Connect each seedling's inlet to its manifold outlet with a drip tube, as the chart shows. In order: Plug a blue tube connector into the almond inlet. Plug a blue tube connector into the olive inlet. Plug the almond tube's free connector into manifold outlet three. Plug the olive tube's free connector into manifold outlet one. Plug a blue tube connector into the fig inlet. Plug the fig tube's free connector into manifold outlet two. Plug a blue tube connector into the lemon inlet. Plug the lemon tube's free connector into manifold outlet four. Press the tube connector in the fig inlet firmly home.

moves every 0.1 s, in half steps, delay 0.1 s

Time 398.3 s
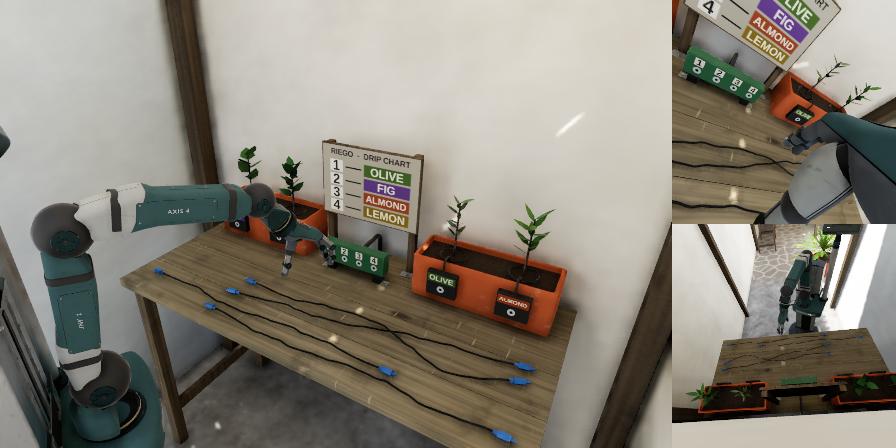C527 R482647488500600500587500549096t515488623i521606624m504606625e382588426

hold
Rm500498500
Ri498500500m500481499
Ri496500500m500456485
Ri495500500m501444462
Ri496500500m502456456
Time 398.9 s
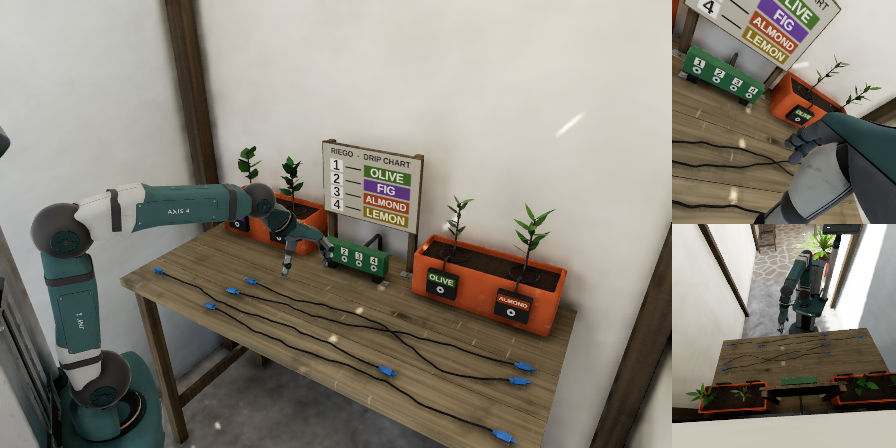C527 R482647488500600500587500549087t515488623i519605624m504575619e382588426

Rm502480467
hold
Rm501498493
Rm500500495
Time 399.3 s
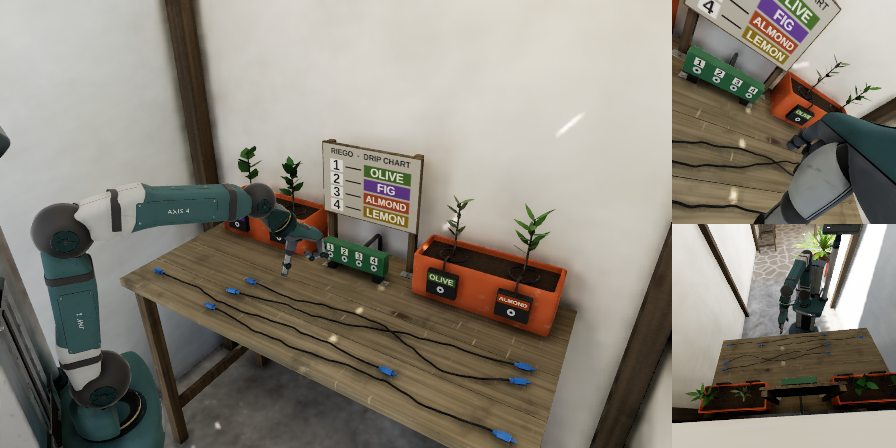C527 R482647488500600500587500549072t515488623i516605624m506544579e382588426

R500498500
R500490500e500490500
R500480500e500480500
R500472500e500470500
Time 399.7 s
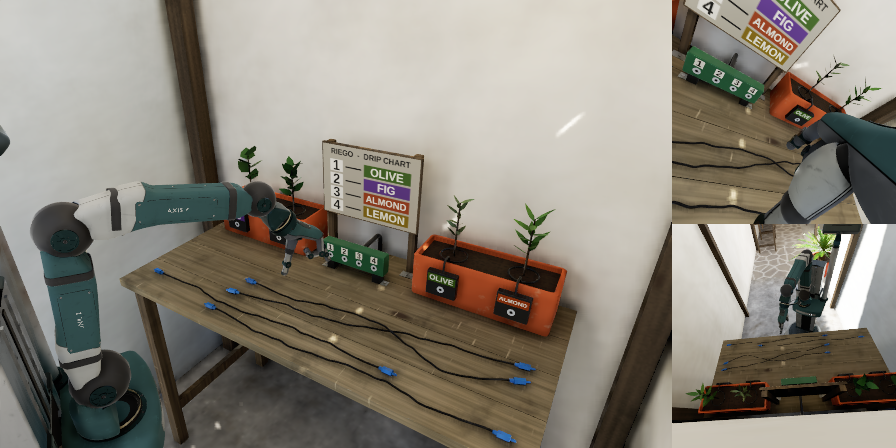C527 R482645488500600500587500549072t515488623i516605624m506544574e382588426

R500466500e500464500
R500456500e500458500
R500446500e500456500
R500446500e500456500
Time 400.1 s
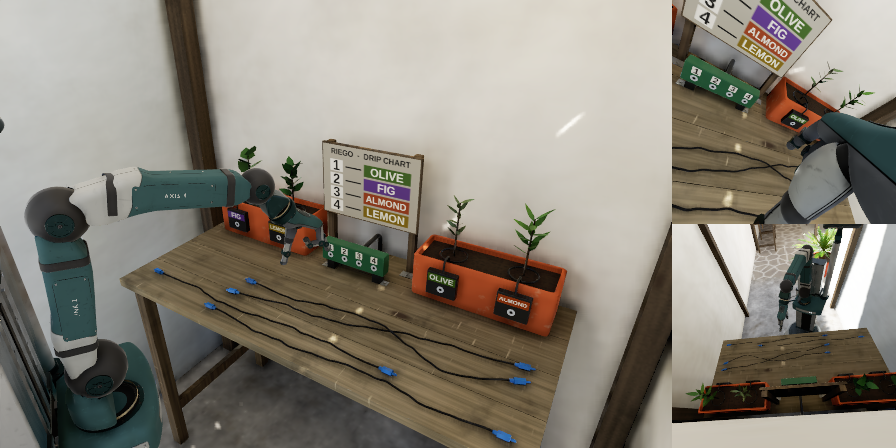C527 R482637488500600500587500549072t515488623i516605624m506544574e382581426

R500452500e500456500
R500456500e500456500
R500458500e500456500
R500456500e500456500
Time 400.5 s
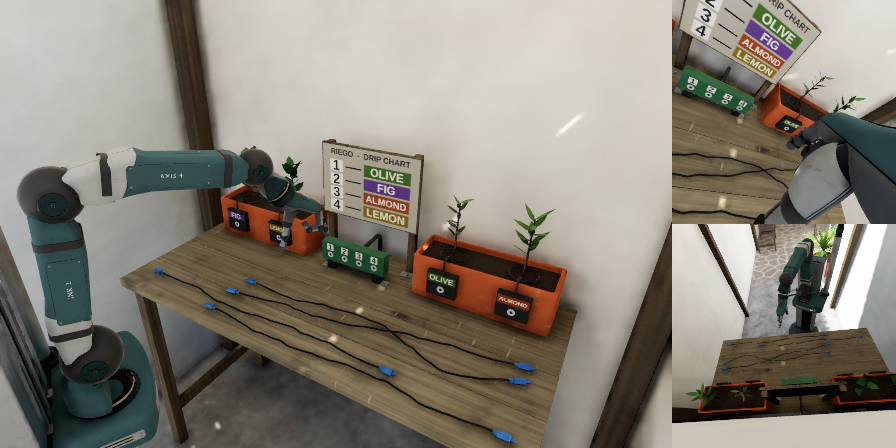C527 R482627488500600500587500549072t515488623i516605624m506544574e382571426

R500454500e500456500
R500456500e500456500
R500456498e500456500
R500458498e500456500
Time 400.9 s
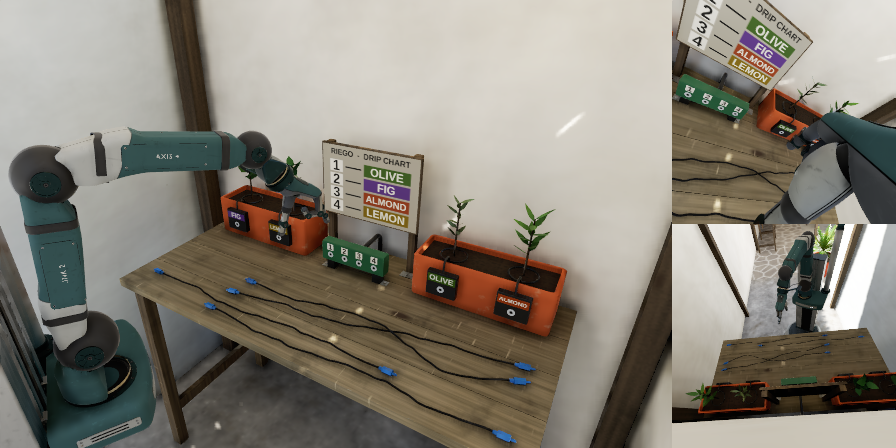C527 R482618488500600500587500549072t515488623i516605624m506544574e382562426

R500456500e500456500
R500456500e500456500
R500456500e500456500
R500458500e500456500
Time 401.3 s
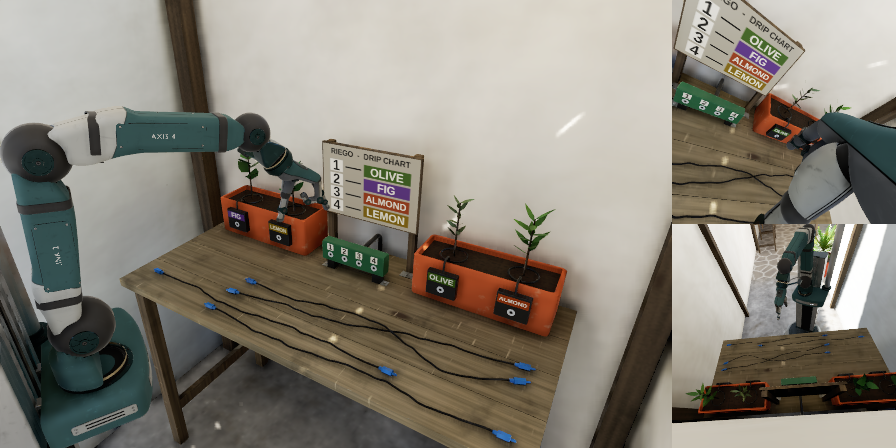C527 R482609488500600500587500549072t515488623i516605624m506544574e382553426

R500456500e500456500
R500456500e500456500
R500456500e500456500
R500458500e500456500
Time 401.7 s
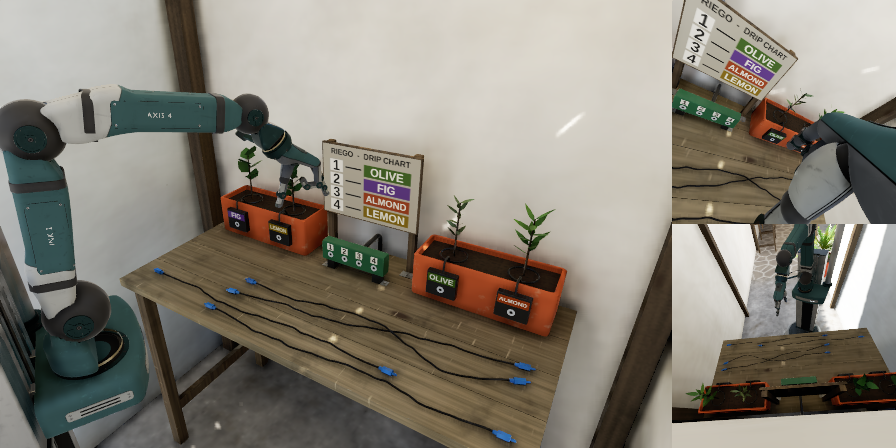C527 R482600488500600500587500549072t515488623i516605624m506544574e382544426

R500456500e500456500
R500456500e500456500
R500456500e500456500
R500458500e500456500
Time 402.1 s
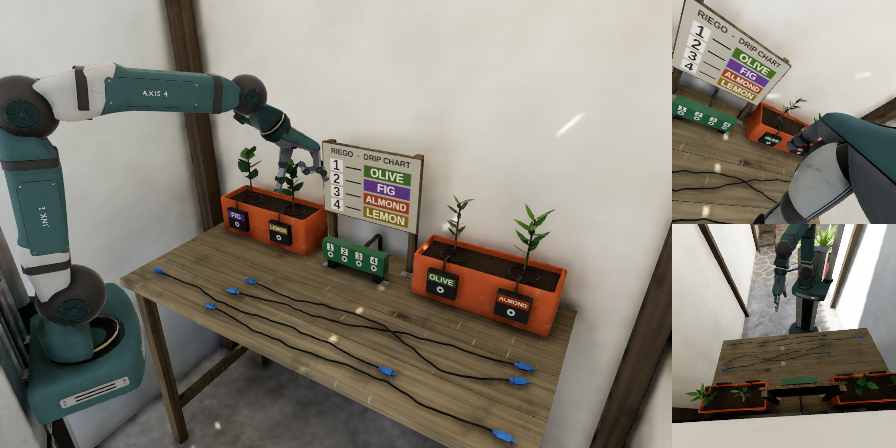C527 R482591488500600500587500549072t515488623i516605624m506544574e382535426

R500458500e500456500
R500462500e500456500
R500468500e502456500
R500478500e502468500
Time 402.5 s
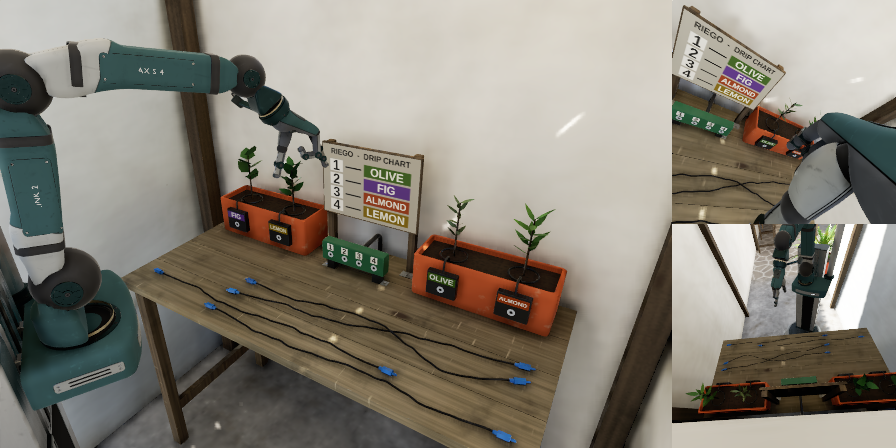C527 R482582488500600500587500549072t515488623i516605624m506544574e382524426

R500488500e500484500
hold
hold
hold
B500500497
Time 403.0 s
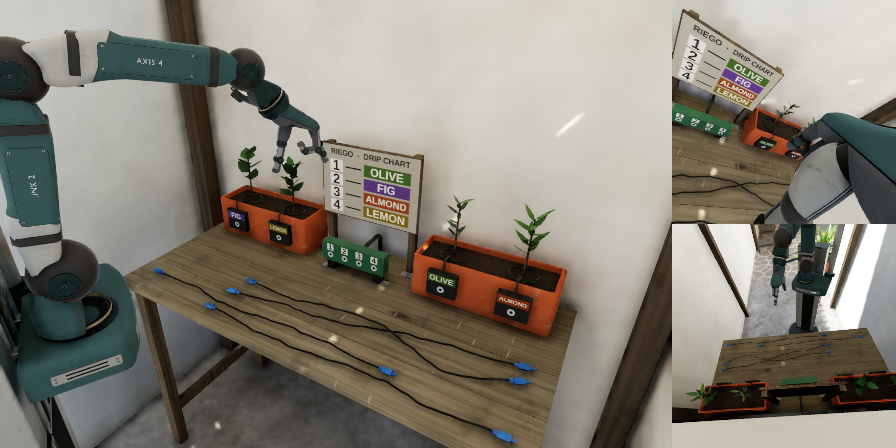C527 R482581488500600500587500549072t515488623i516605624m506544574e382522426

B500500490
B500500478
R502500498 B500500465
R503500496 B500500453
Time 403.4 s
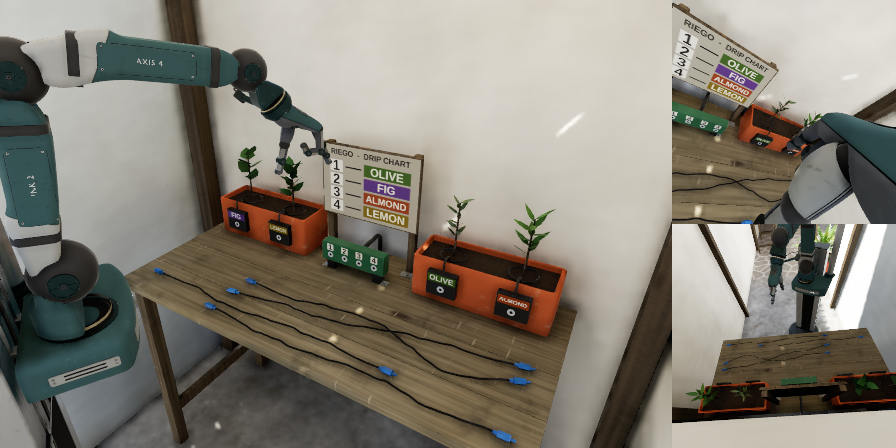C527 R484581483500600500589500546072t515488623i516605624m506544574e382522426

B500500443
B500500435
B500500428
R500498498 B500500423
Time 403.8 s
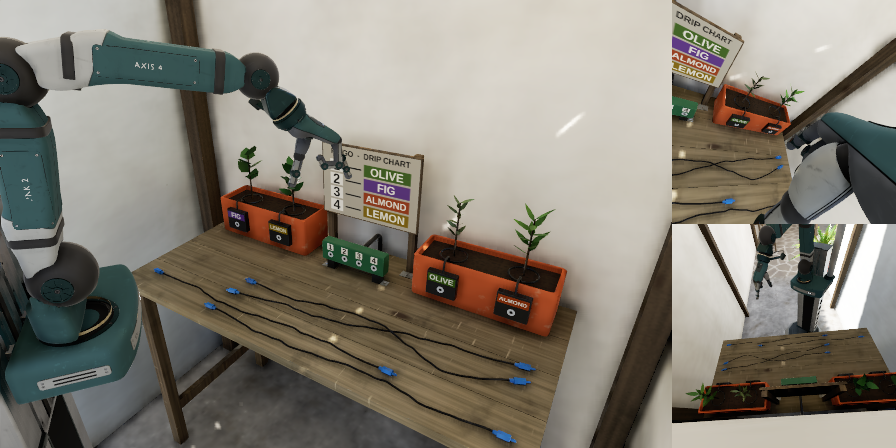C527 R494581462500600500595500530072t515488623i516605624m506544574e383522423

B500500419
B500500417
B500500417
B500500419
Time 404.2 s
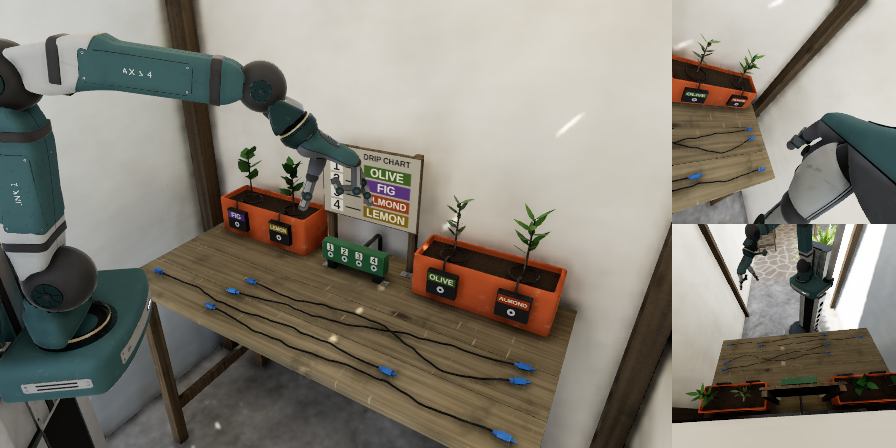C527 R501580431500600500600500507072t515488623i516605624m506544574e384522419

B500500423
B500500429
B500500437
R500500500 B500500446
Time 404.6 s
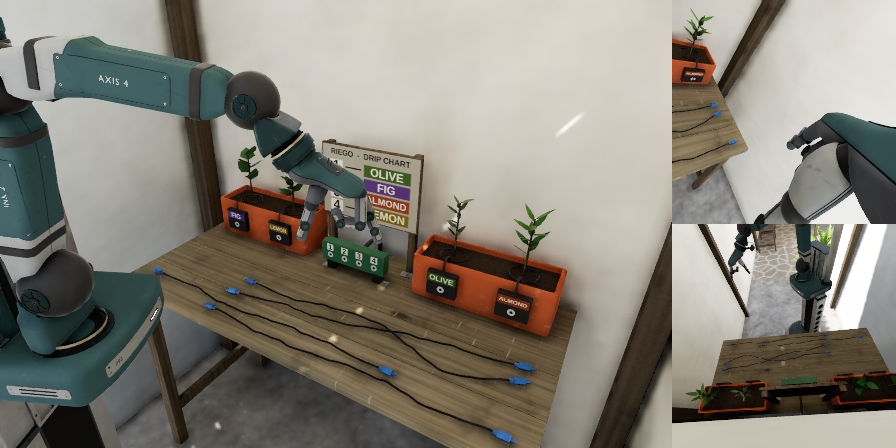C527 R501581402500600500599500486072t515488623i516605624m506544574e384522414

B500500456
B500500467
R500500500 B500500479
R500500502
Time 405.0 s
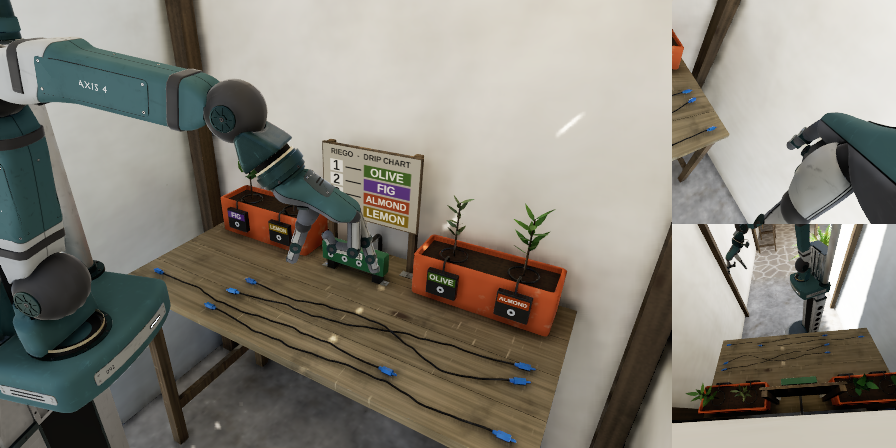C527 R498581385500600500597500474072t515488623i516605624m506544574e384522411

B502500503
B506500514
B511500525
R504500501 B516501536
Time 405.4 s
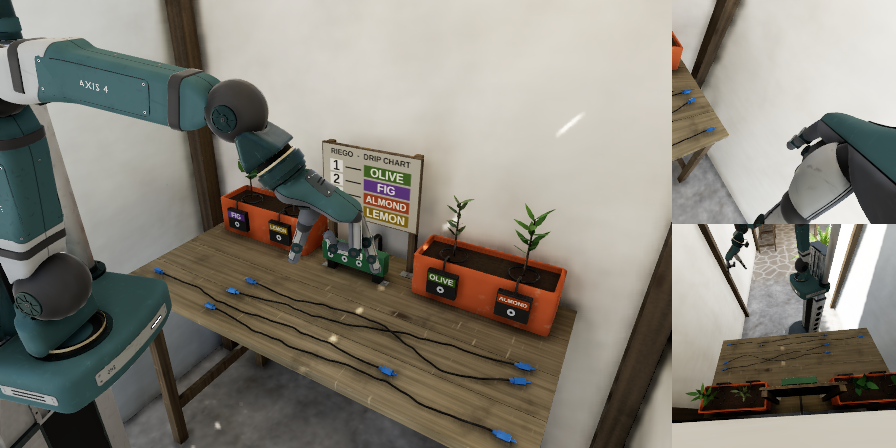C527 R500580387500600500597500476072t515488623i516605624m506544574e385522411

B521501546
R502500502 B525501553
B528501560
B531502568
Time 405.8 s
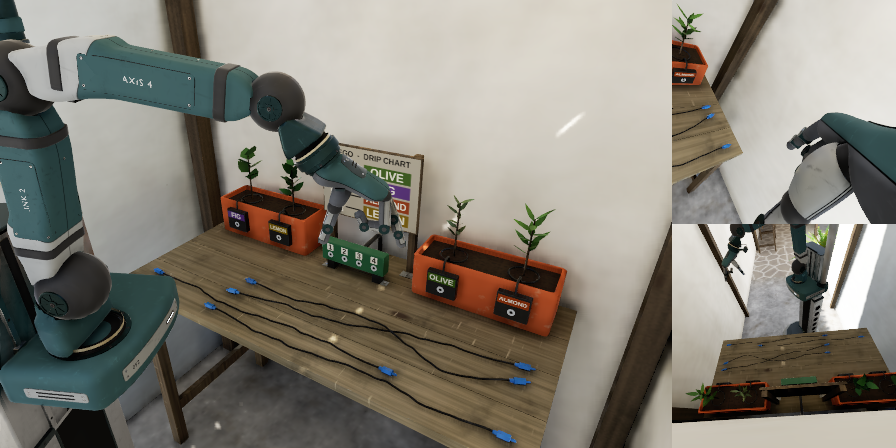C527 R511580404500600501599500489072t515488623i516605624m506544574e393522412

R500500502 B534502575
B536503579
B538503582
B539503584
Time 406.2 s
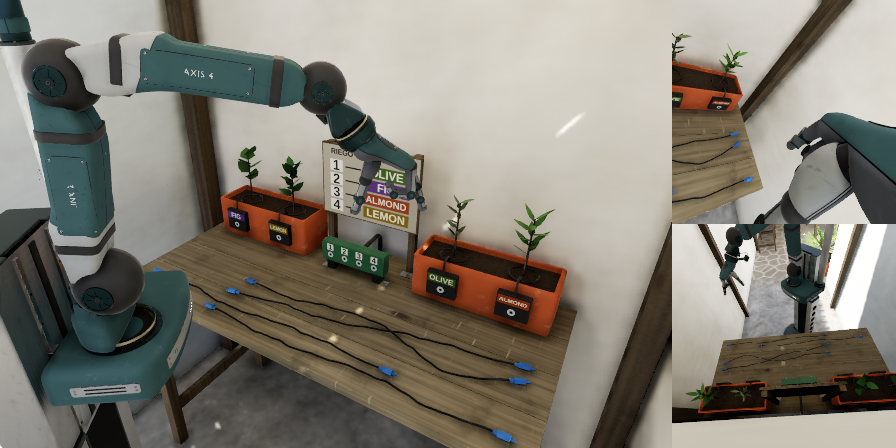C527 R526581439500600501599500514072t515488623i516605624m506544574e410522417

B539503584
B539503585
B538503583
B537503580
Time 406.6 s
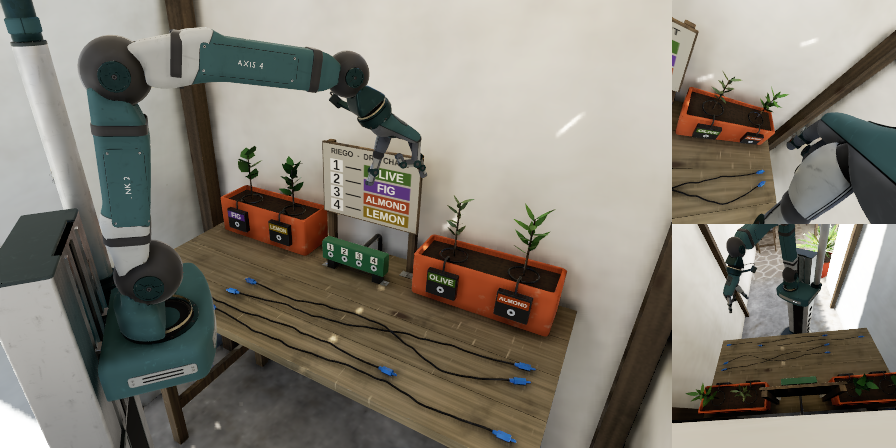C527 R532581474500600501593500537072t515488623i516605624m506544574e425522426

B534503575
B532502569
B529502562
B526502555
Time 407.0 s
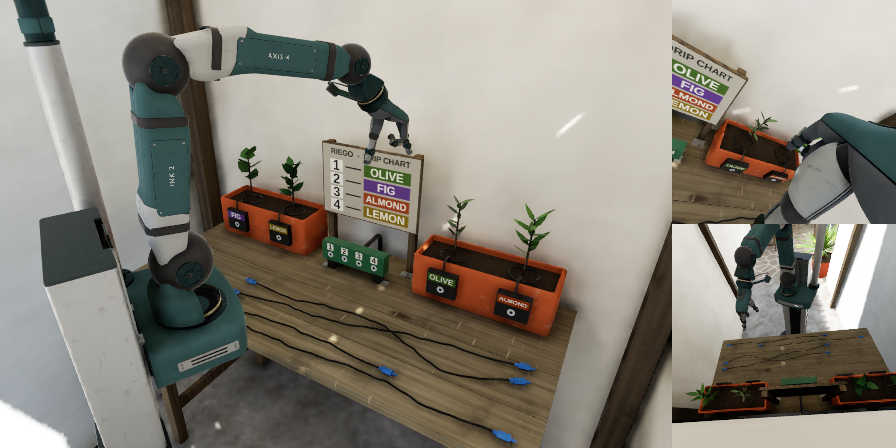C527 R530581505500600500583500555072t515488623i516605624m506544574e435522436

B522502547
B517501537
R500500498 B513501527
B508501518
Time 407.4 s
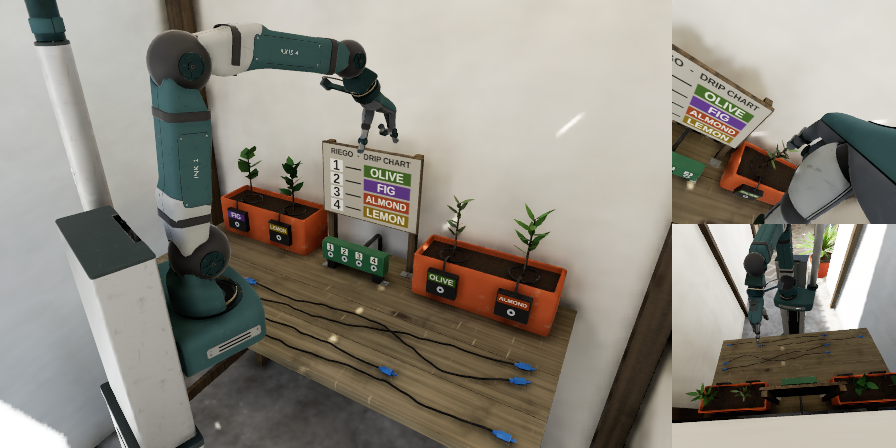C527 R526581521500600500577500564072t515488623i516605624m506544574e439522441

hold
R500498498
hold
hold
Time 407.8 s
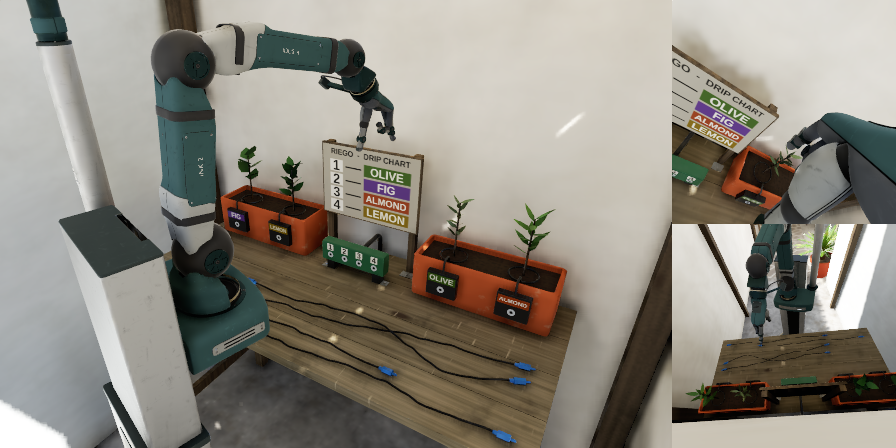C527 R526580523500600500576500565072t515488623i516605624m506544574e440522443

hold
R521526486499500496500t500505501i500491501 B500500500
R540554469496498491500t500512501i500483499
R556574459494498489500t500512501i500484497
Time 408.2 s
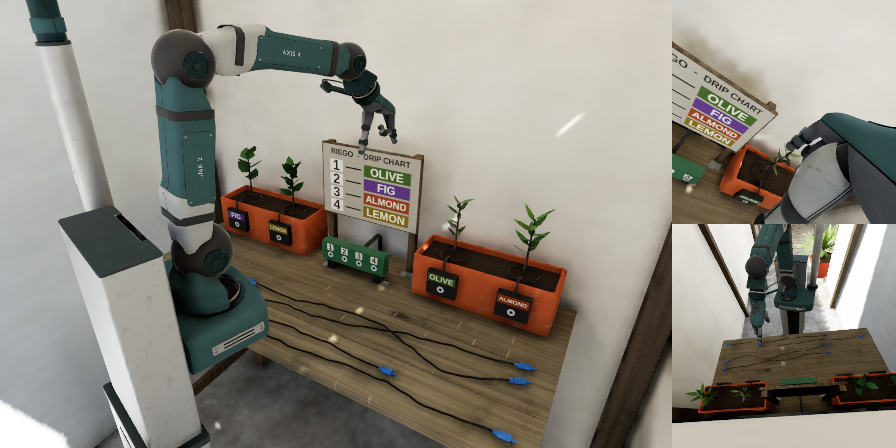C527 R528584521502600499576499565067t515490624i516600625m506544574e440522443

R563580455492498486500t500512499i500486488
R564584453492498486500t500511493i500488484
R564584451492498486500t500513486i501489487
R564584451490498486500t500511484i501490493
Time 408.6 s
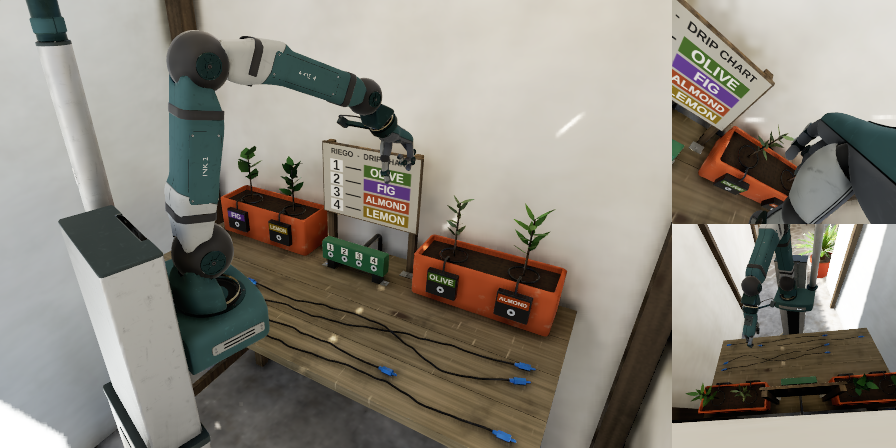C527 R541600513510599494574496567040t515507621i516579611m506544574e445523446

R566584449490498486500t501511488i501491499
R566584451491496484500t501512494i500495500
R566584451489496484500t501510498i500496500
R566584451488496486500t500503499i501494498m500500499
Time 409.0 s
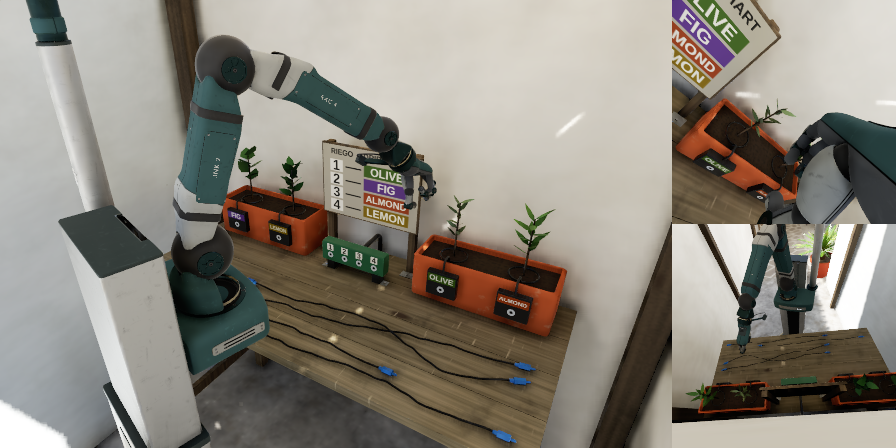C527 R556619502521597487572493569019t517523607i517570608m506544574e458526451

R564586451488498488500t500498500i500498500m500499500
R564586451488496488500t500499500
R564584451488496486500t500501499i500499500
R566584451486496485500t501510497i502491496m500500498
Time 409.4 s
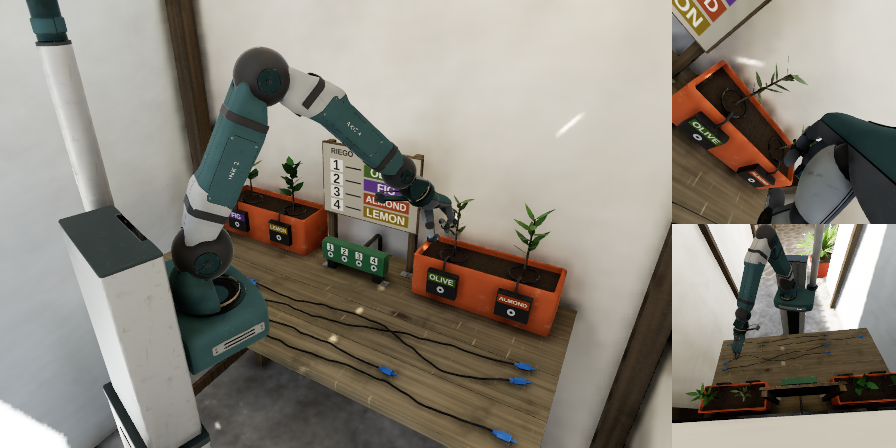C527 R569637492530593480570493571018t517523607i517567608m506543574e473532455

R566584451486496487500t500502499i500498499m500501500
R566586451486496487500t500501501i499503501
R566584453486496487500i499506502
R564584453486494487500
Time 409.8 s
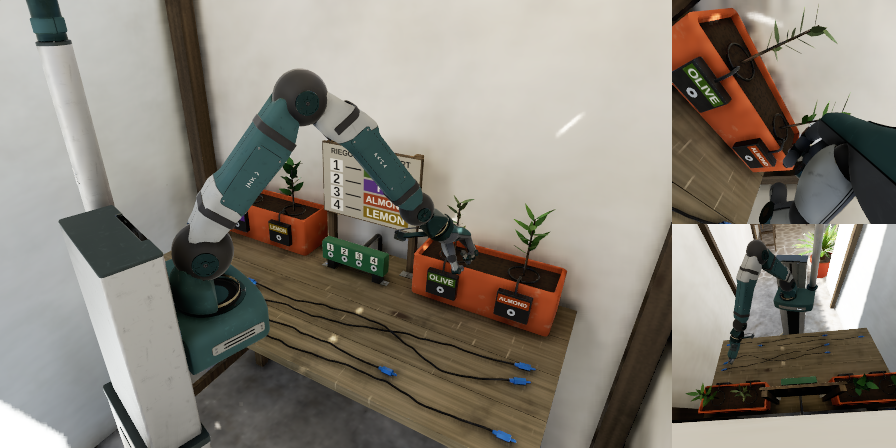C527 R582654482538588472567495574014t517526606i517567607m506544574e489542456

R564584453484494487500
R566586453484494487500
R566586453486496489500
R564586453486498489500
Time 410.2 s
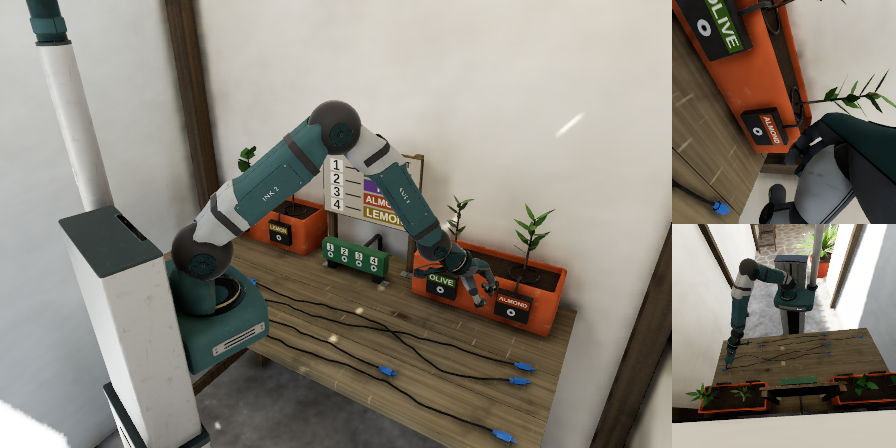C527 R594669474545582465564497576015t517526607i517568607m506544574e500553456

R563588457488498490500
R561590458491500492500
R558588460493502495500
R551578465496504497500
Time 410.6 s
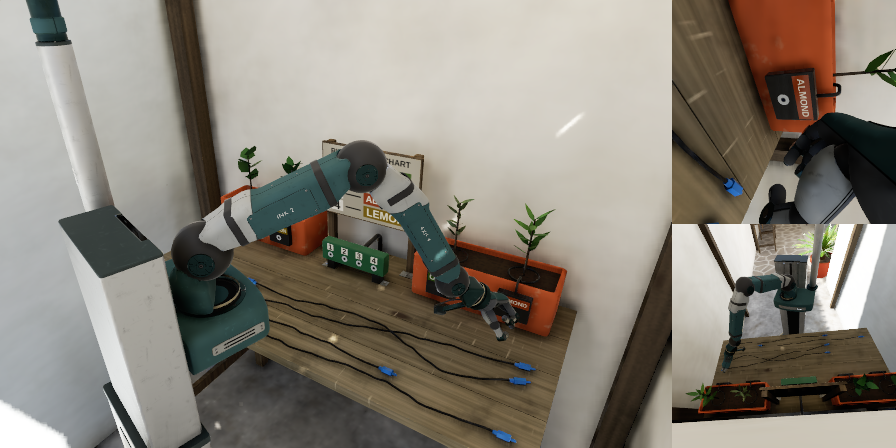C527 R608689463549577458564500577015t517526607i517568607m506544574e514576453

R540564473498504498500
R523536486
R509512498
hold
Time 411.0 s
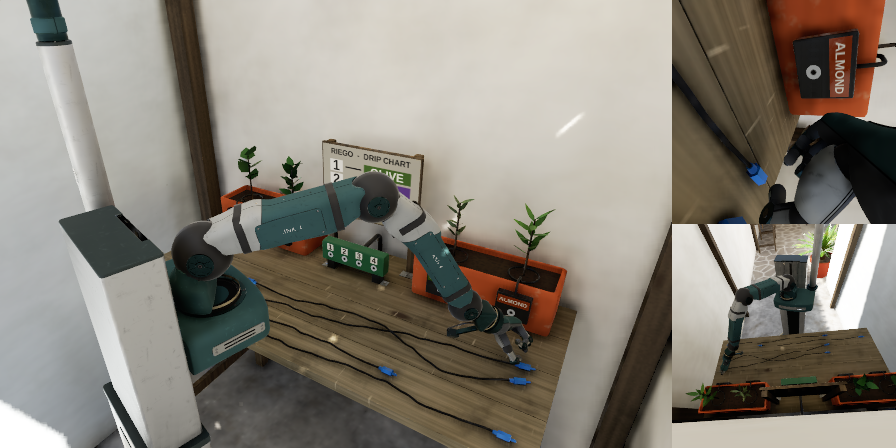C527 R614698460549576457566500575015t517526607i517568607m506544574e518585451

hold
R507522497
R514542492500502500500
R511548494
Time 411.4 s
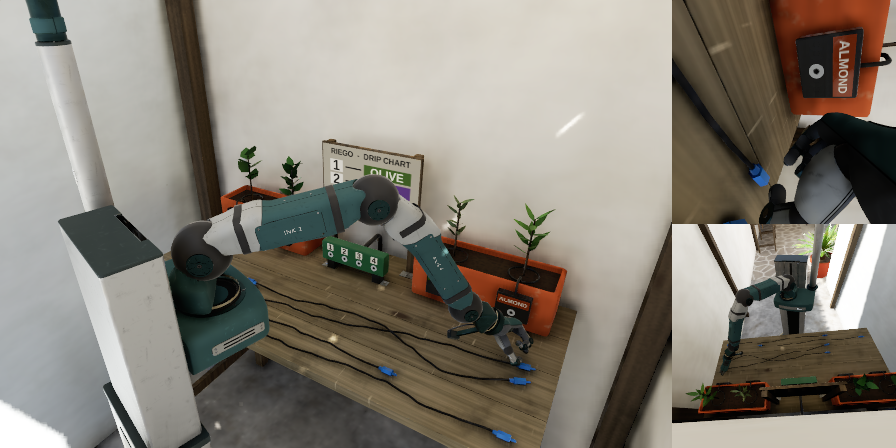C527 R614701459549576457566500575015t517526607i517568607m506544574e518587451

R506536499
R500520500
hold
R500500500
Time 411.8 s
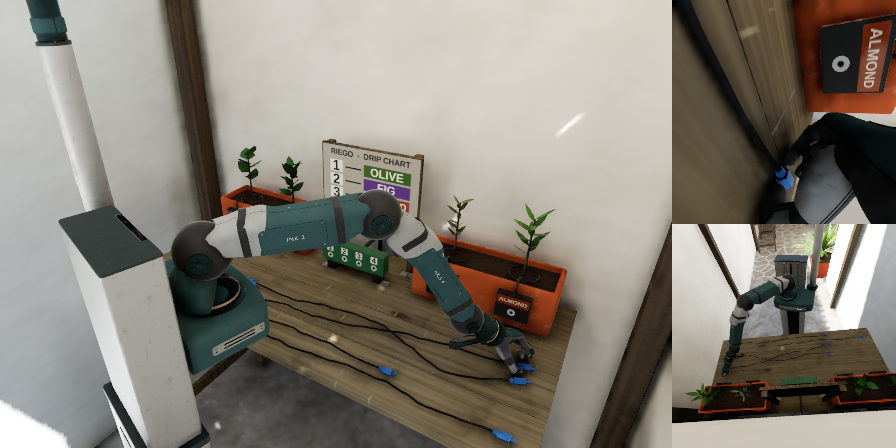C527 R616707459549576457566500575015t517526607i517568607m506544574e520595451

Rt501505499i500495500
hold
Rt501505500
Ri501495500
Ri500495500
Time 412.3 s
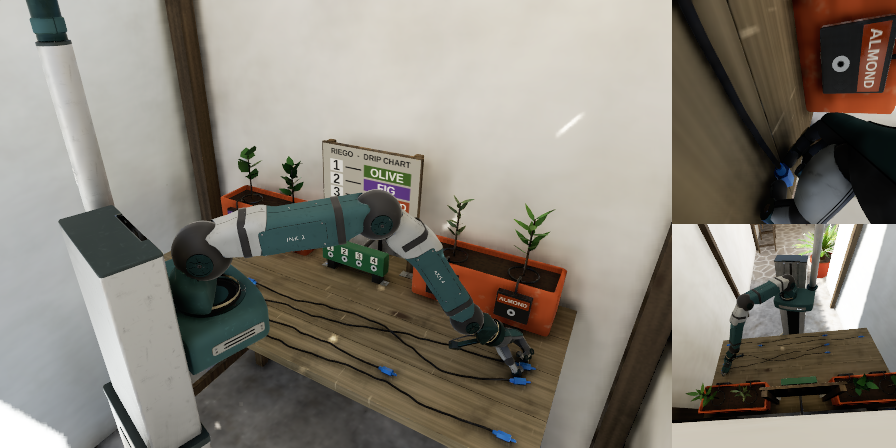C527 R616707459549576457566500575009t517530606i518564608m506544574e520595451

Rt500499500i500498500
Rt500500498i500498498m500500499
Rt500505497i501495497m500500497
Rt501508496i502492496
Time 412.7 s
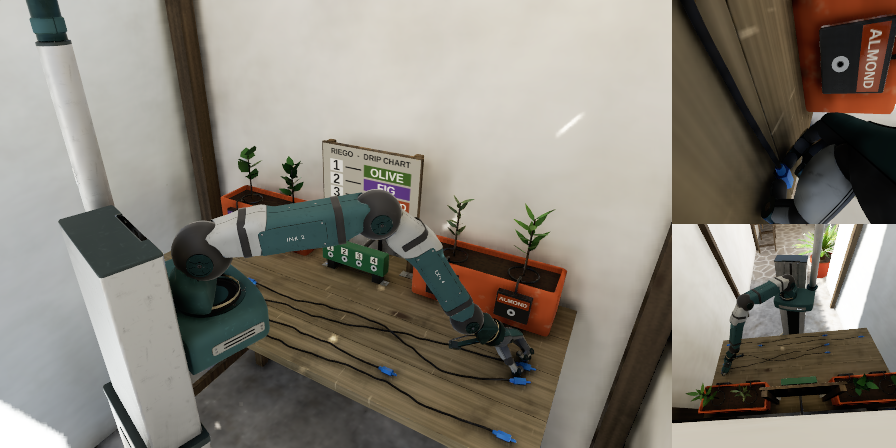C527 R616707459549576457566500575008t517530606i518561608m506544574e520595451

R500492500t501504498i501496498m500500497
R500484500t500503500i500497500m500500497
R500474500m500500497
R500468500t500503500i500496499m500500497
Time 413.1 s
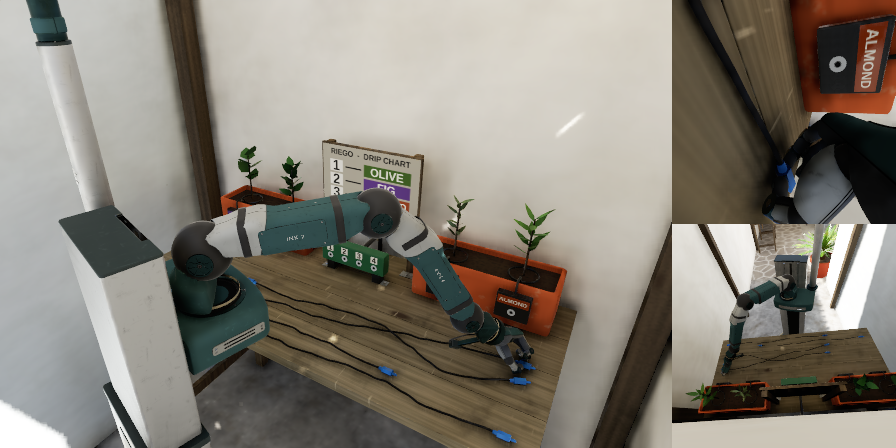C527 R616706459549576457566500575004t518533605i519559607m506544570e520594451

R500460500t500504499i501495498m500500497
R500458500
R500470500m500500497
hold
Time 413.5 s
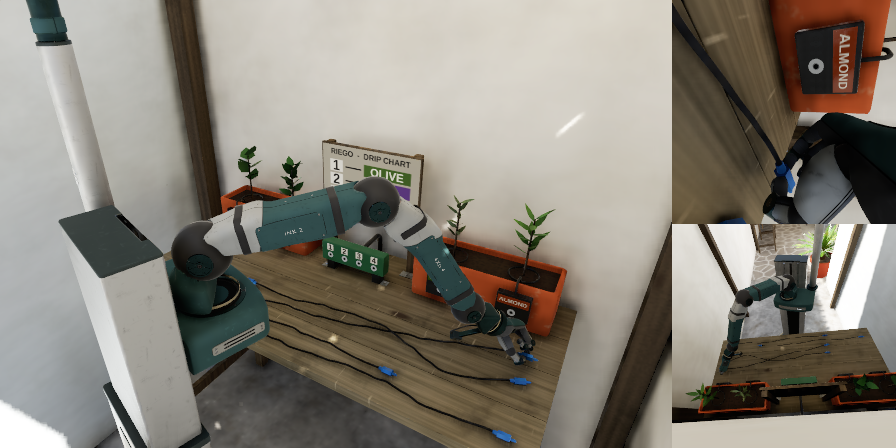C527 R615698459549576457566500575004t518533606i518559608m506544567e518587451

Rm500500497
hold
R500496500498498500500t500505498i501494498m500501499
R495472507490490500500t501509496i502491496
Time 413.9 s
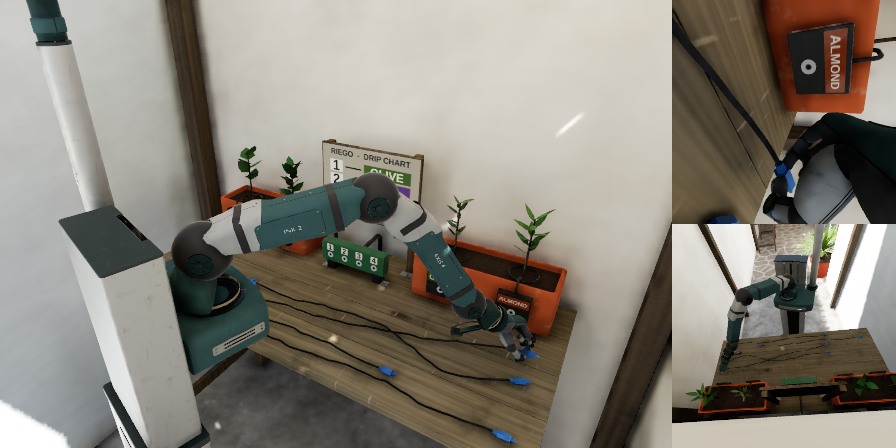C527 R616697459549576457566500575004t518533606i518559608m506544563e518586451

R487448514479480502500t501510495i502490495
R484440519473474501500t501511494i502489494
R482450519471472501500i501490494m500500499
R484462519471472501500t500510495
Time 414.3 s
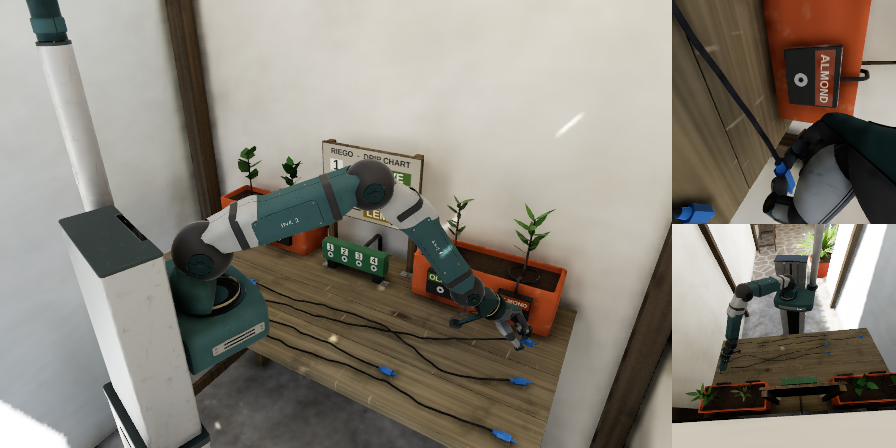C527 R613687462555569453555512583003t518534606i519558608m506545563e514576453

R484472519471472503500
R484482519473472503500t500509496
R483488517473472501500
R485494518474472499500
